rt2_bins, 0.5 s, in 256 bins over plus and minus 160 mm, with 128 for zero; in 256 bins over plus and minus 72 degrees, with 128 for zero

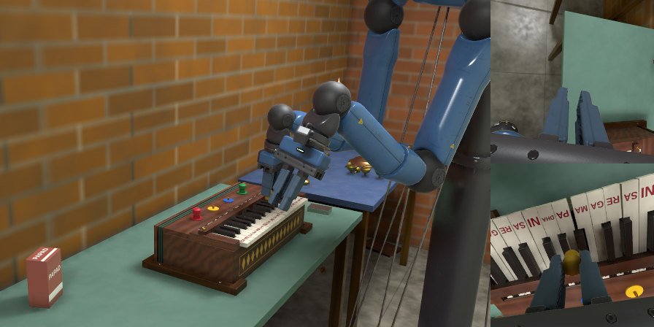R 426 -171 179, 7 -9 -99, 76 65 -1, 22. L 577 305 322, 46 8 -88, 58 -78 23, 15. Base. Camera 946 1241 677, -29 -92 -27, -96 29 4

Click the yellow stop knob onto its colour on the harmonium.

0 220 110 129 128 128 121 255 128 128 128 128 128 128 216 128 128 128
